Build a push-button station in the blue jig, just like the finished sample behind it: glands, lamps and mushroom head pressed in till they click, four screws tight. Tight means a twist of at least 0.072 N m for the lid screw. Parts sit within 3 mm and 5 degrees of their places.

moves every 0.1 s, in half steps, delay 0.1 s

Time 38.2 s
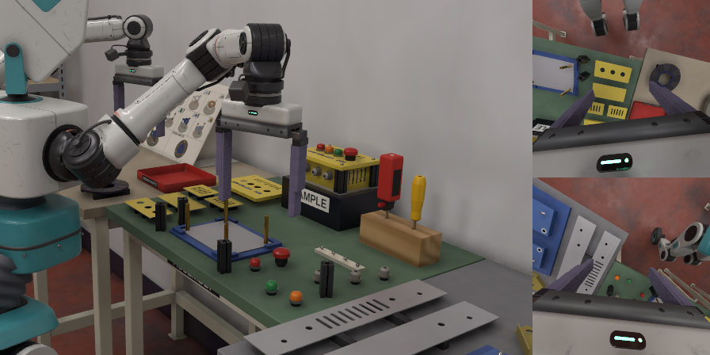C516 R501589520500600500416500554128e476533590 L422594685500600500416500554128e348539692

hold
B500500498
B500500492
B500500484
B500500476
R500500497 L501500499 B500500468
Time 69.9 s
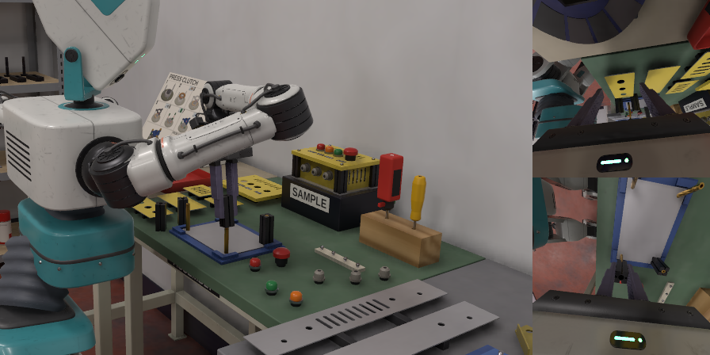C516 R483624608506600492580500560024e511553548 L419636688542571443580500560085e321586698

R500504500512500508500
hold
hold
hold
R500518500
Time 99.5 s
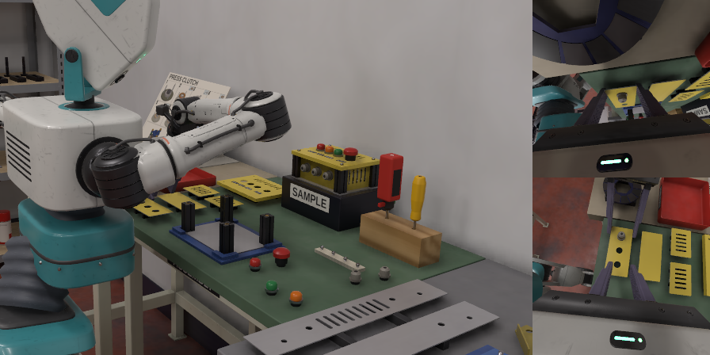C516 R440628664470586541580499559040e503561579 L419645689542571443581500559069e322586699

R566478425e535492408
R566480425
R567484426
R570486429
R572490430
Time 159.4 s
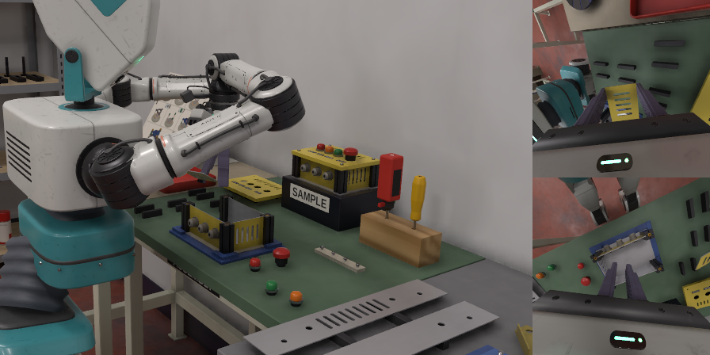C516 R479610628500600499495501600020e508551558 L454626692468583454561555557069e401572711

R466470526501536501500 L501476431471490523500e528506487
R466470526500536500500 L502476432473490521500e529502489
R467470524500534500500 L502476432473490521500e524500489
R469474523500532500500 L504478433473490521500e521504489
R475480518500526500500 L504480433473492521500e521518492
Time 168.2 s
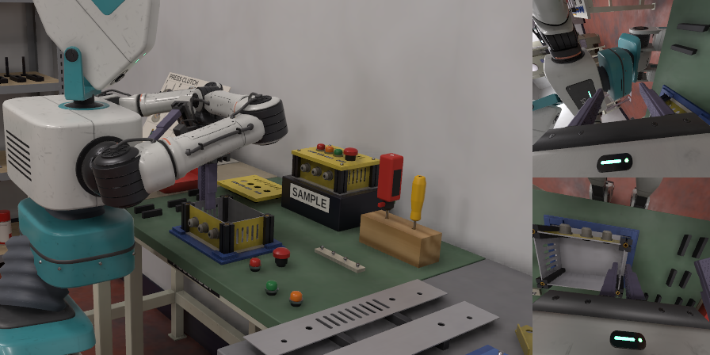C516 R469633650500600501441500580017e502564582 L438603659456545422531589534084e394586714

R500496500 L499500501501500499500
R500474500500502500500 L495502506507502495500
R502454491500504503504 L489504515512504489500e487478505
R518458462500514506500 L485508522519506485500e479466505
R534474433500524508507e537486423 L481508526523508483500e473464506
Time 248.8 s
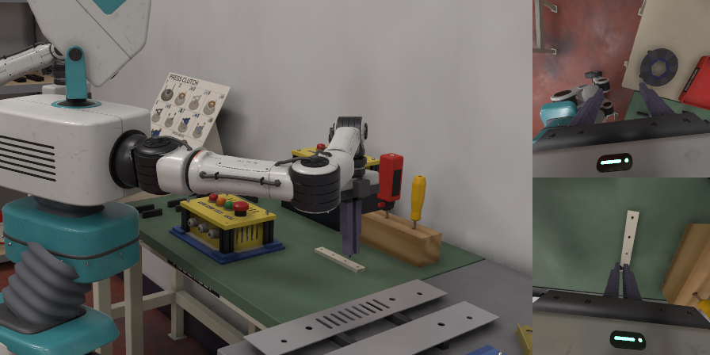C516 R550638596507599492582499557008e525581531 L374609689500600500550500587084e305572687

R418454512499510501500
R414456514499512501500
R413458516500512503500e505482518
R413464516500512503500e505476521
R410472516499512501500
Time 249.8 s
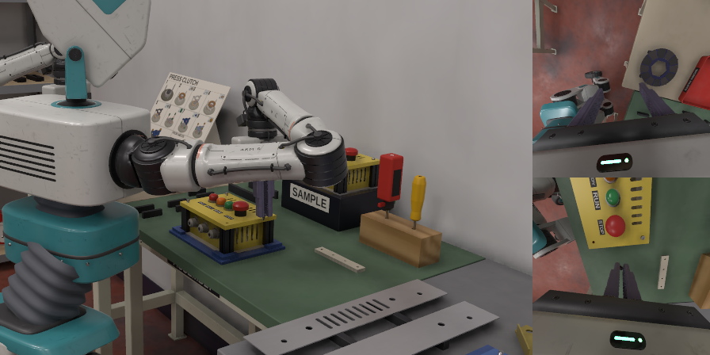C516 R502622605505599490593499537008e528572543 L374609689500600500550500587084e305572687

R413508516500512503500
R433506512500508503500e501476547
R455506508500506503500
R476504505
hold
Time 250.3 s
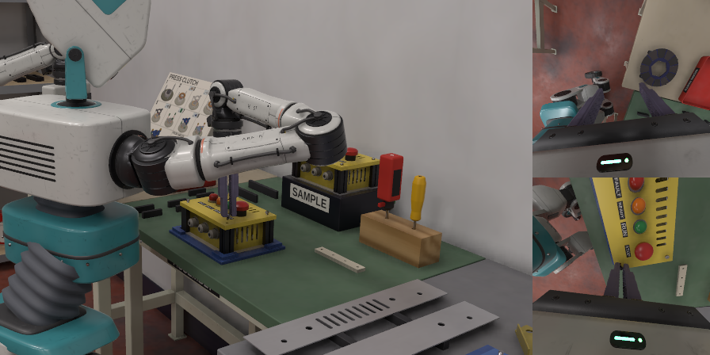C516 R484623608504599490596500529008e529566557 L374609689500600500550500587084e305572687

hold
hold
hold
R500506500
R500512500
R500514500
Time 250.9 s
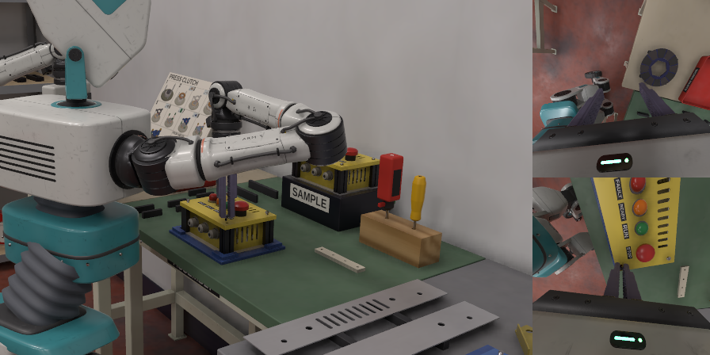C516 R483624608503599490596500529008e529566558 L374609689500600500550500587084e305572687

R499512499
R500510497
hold
R501510499
hold
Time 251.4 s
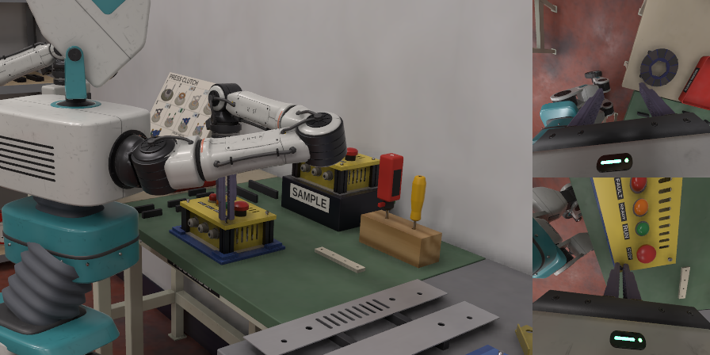C516 R483625608503599490596500528008e530567558 L374609689500600500550500587084e305572687

R501508499
R501500499
R501494499
R500494500
R500496503
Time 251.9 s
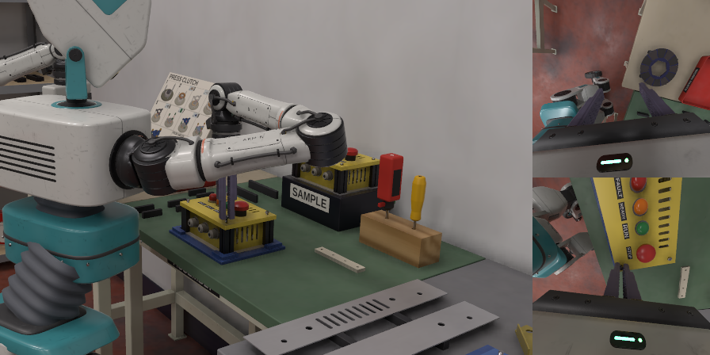C516 R483625608503599490596500529008e530567558 L374609689500600500550500587084e305572687

R500502503
R500508500
R500510500
R500508500
R500506500
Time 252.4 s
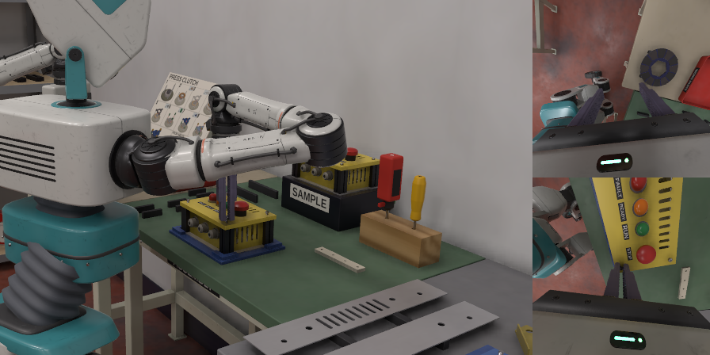C516 R483626608503599490596500529008e530567558 L374609689500600500550500587084e305572687

hold
hold
R500498500
R499492501
R500492500
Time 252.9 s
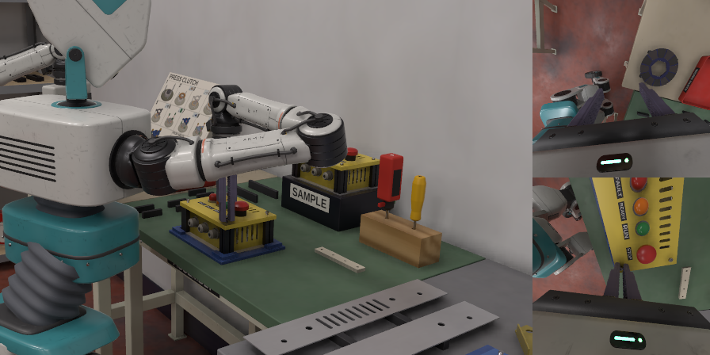C516 R483626608503599489596500529008e530567558 L374609689500600500550500587084e305572687

R501498496
R501502496
R501504499
R500506500
R500506500
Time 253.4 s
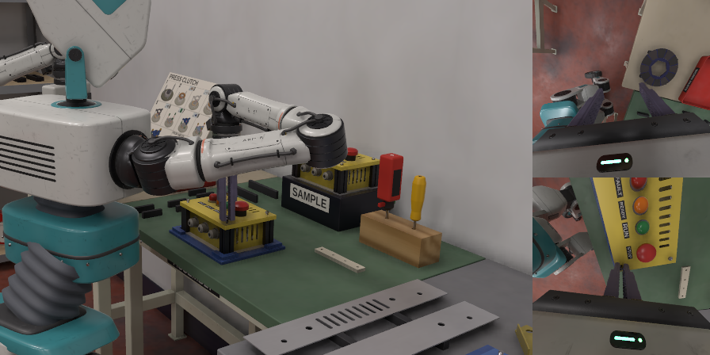C516 R484626607503599490596500529008e530567557 L374609689500600500550500587084e305572687

R500504500
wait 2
R500500500
R500494500
R500494503
hold
R501502501
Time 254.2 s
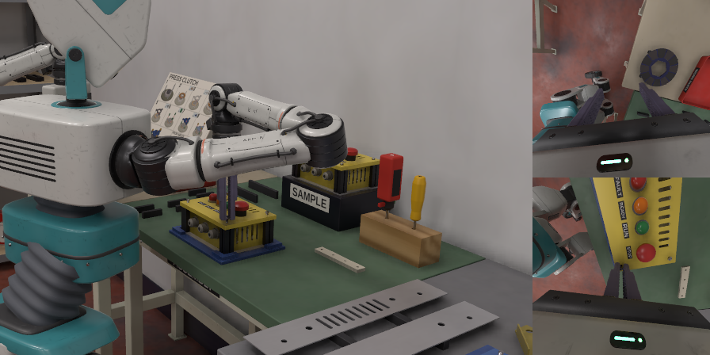C516 R484625608503599490596500529008e530567557 L374609689500600500550500587084e305572687

R501506501
R500506500
R500506500
hold
hold
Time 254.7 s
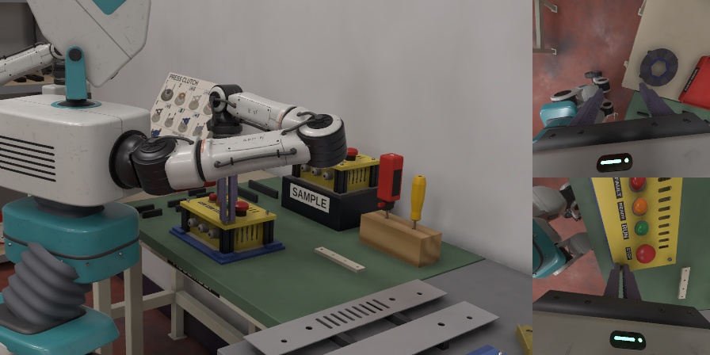C516 R484626608503599490596500529008e530568558 L374609689500600500550500587084e305572687

R500500500
R500494500
R499494499
R496498499
R496502499
R497504500
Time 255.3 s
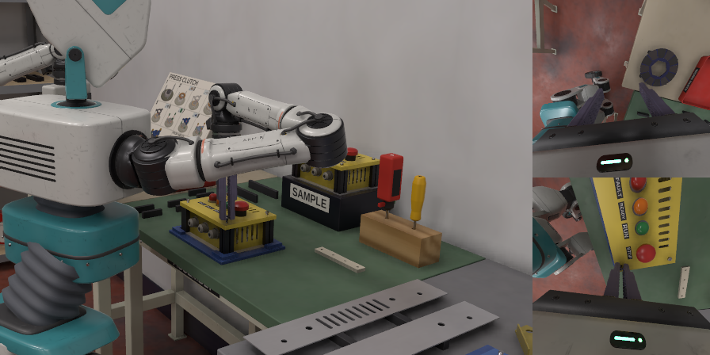C516 R483625608503599490596500529008e530567558 L374609689500600500550500587084e305572687

R500506500
R500510500
hold
hold
R500500500
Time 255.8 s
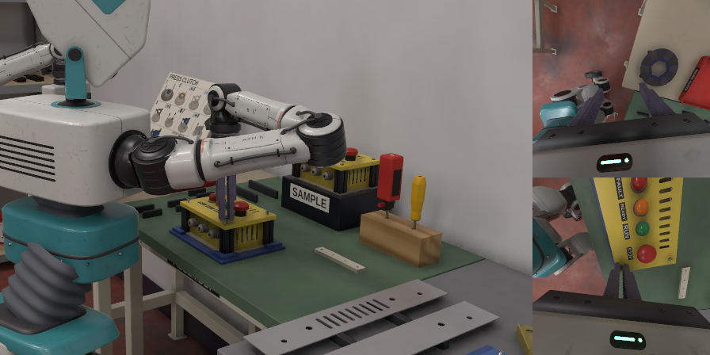C516 R483625608503599490596500529008e530567558 L374609689500600500550500587084e305572687

R500494500
R501494501
R502496504
R500502503
R499508501
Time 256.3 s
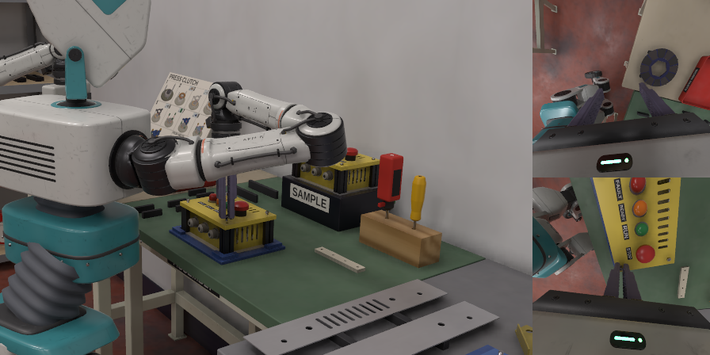C516 R483624608503599490596500529008e530567558 L374609689500600500550500587084e305572687

R500510500
R500510500e500494494
Re500494494
hold
hold
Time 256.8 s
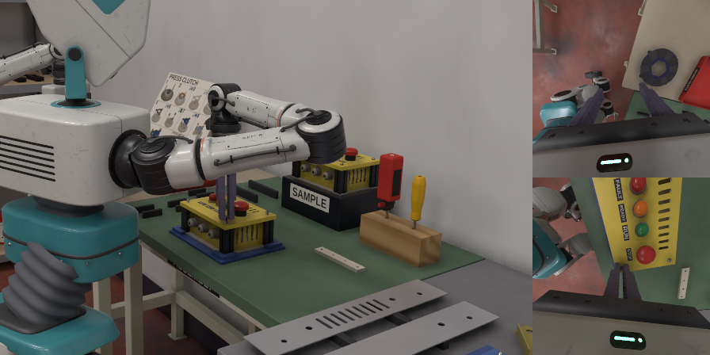C516 R483625608503599490596500528008e529566558 L374609689500600500550500587084e305572687

hold
R500500500
R501494499
R503492494
R502496491
R503504494
R501508499
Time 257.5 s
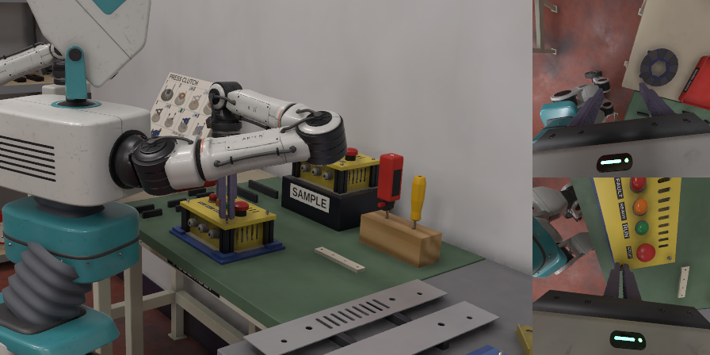C516 R483624607503599490596500529008e529566557 L374609689500600500550500587084e305572687

R500510500
R500508500
R500508500
hold
hold
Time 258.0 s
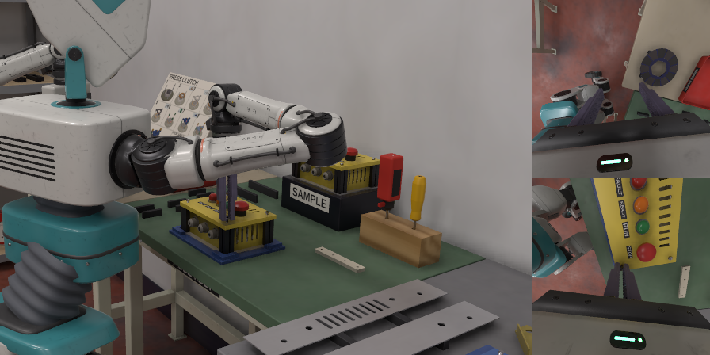C516 R484625607503599490596500529008e530567557 L374609689500600500550500587084e305572687

R500500500
R500494500
R500492503
R500496508
R502504507
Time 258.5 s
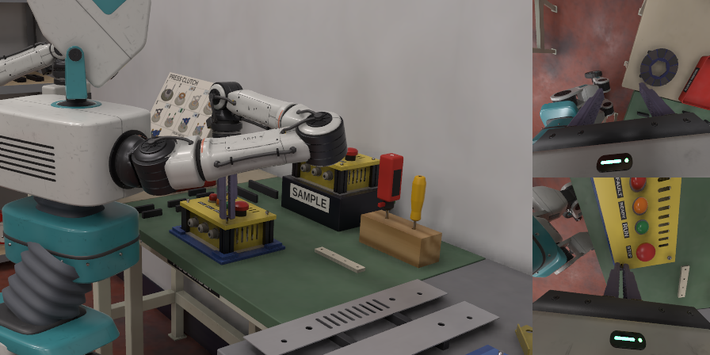C516 R484624608503599490596500529008e529566557 L374609689500600500550500587084e305572687

R500508503
R500510500
R500510500
hold
R500504500
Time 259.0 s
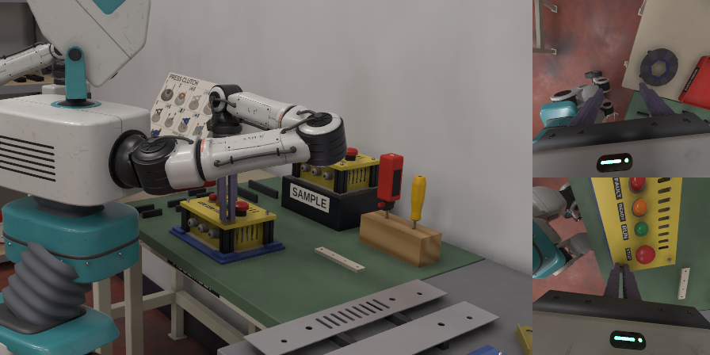C516 R484626608503599490596500529008e530567558 L374609689500600500550500587084e305572687

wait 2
R500498500
R500494500
R499494499
R494498497
R496502499
R499504501
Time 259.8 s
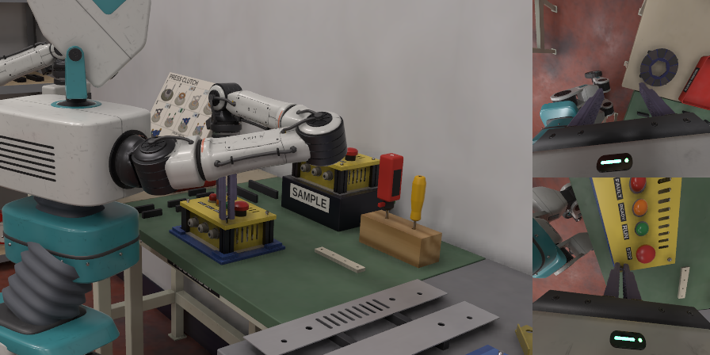C516 R483625608503599490596500529008e530567558 L374609689500600500550500587084e305572687

R500506500
R500508500
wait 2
R500500500
R500494500
R503492497
R507496495
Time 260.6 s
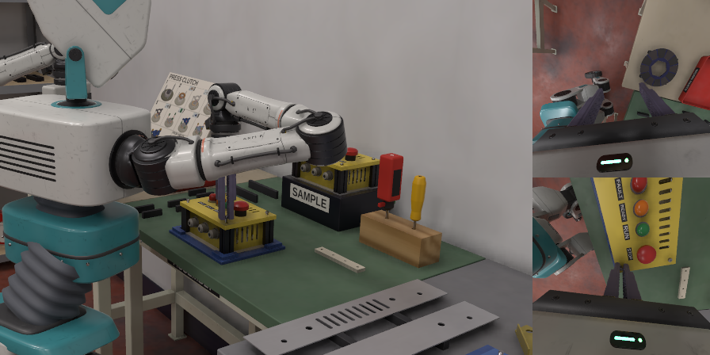C516 R483625608503599490596500529008e530566558 L374609689500600500550500587084e305572687

R506504497
R503508500
R500510500
R500510500
hold
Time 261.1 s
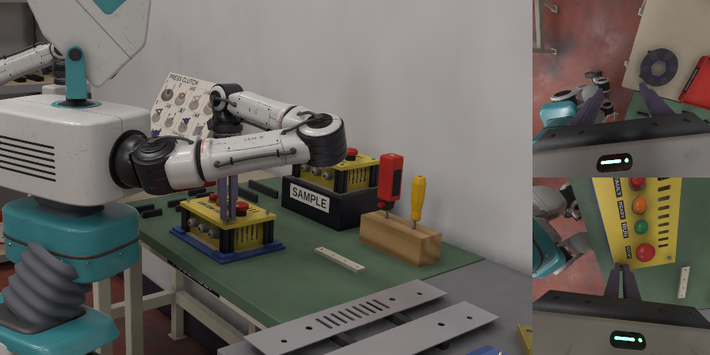C516 R484625607503599490596500529008e530567557 L374609689500600500550500587084e305572687

hold
R500500500
R499494499
R496492499
R496496499
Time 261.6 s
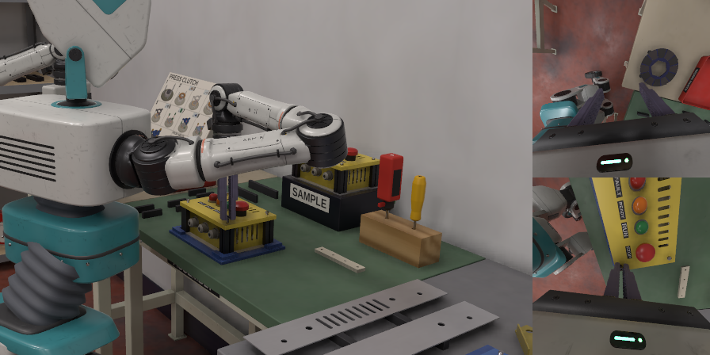C516 R484625607503599490596500529008e530567557 L374609689500600500550500587084e305572687

R497504500
R497508500
R500510500
R500508500
R500508500
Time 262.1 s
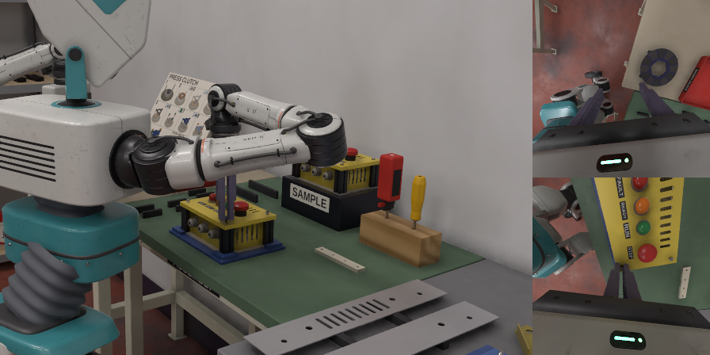C516 R483625607503599490596500529008e530567558 L374609689500600500550500587084e305572687

hold
hold
R501496501
R503484503
R503484503
hold
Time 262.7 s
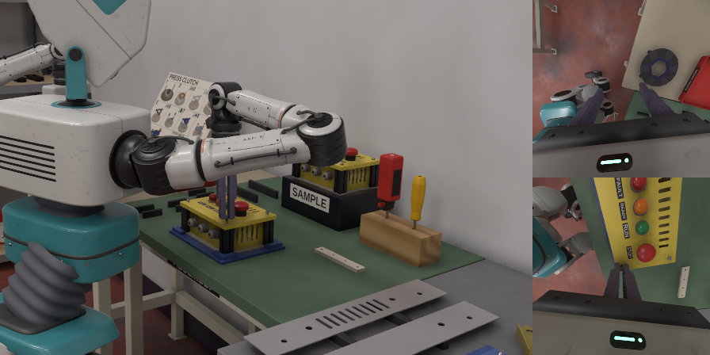C516 R483624608503599490596500529008e530567558 L374609689500600500550500587084e305572687

R500500500
hold
hold
R500502500
R503506500
R503508500
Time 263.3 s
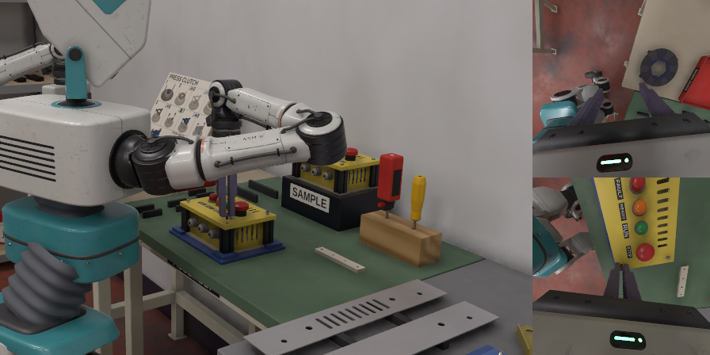C516 R484623608503599490596500529008e529567558 L374609689500600500550500587084e305572687

R500506500
R499506499
R500506500
R500506500
R500506500
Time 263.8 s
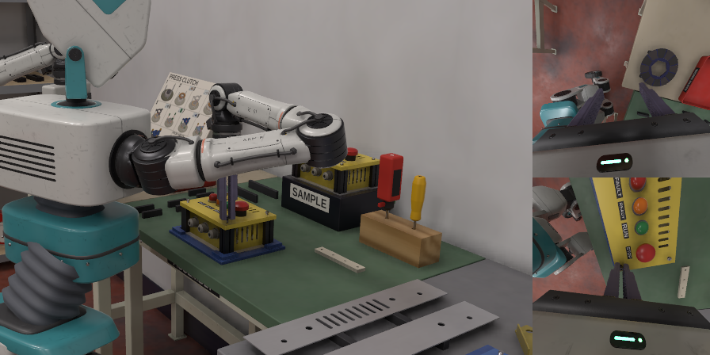C516 R484625608503599490596500529008e530567557 L374609689500600500550500587084e305572687

R500506500
R500506500
hold
hold
R500500500
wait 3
R500500500500500500516
hold
hold
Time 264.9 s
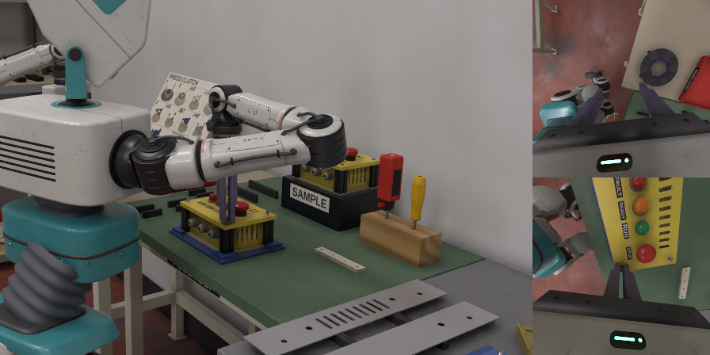C516 R484626608503599490596500529008e530568558 L374609689500600500550500587084e305572687

hold
hold
hold
hold
hold
R500502500500492500500
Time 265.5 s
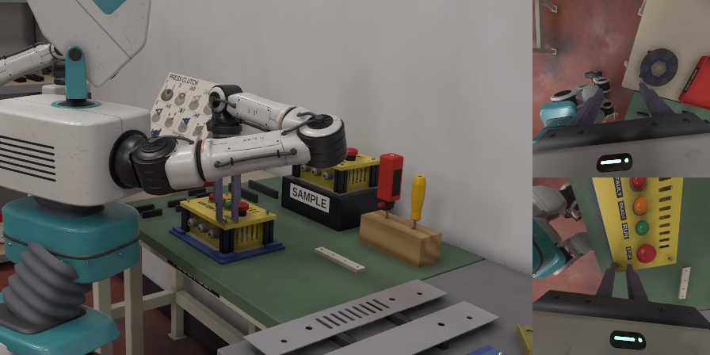C516 R484626608503599490596500529024e530568558 L374609689500600500550500587084e305572687

R499504501500484500500
R496502502500482500500
R496502502499480499500
R497502500499478499500
R497500503500478500500
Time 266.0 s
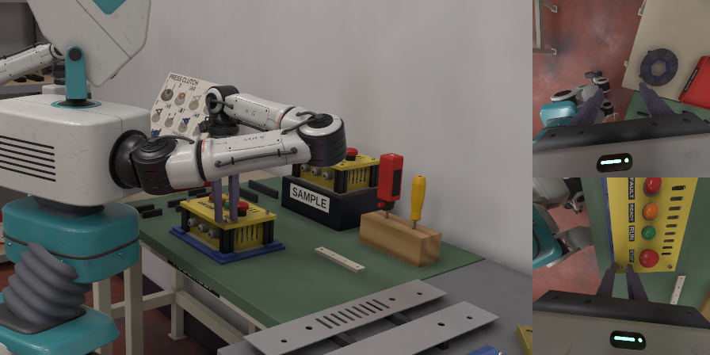C516 R483627608505599490590500544024e530568559 L374609689500600500550500587084e305572687

R497500503500480500500
R496500502499480499500
R496500502499480499500
R497500503500478500500
R499500501500478500500
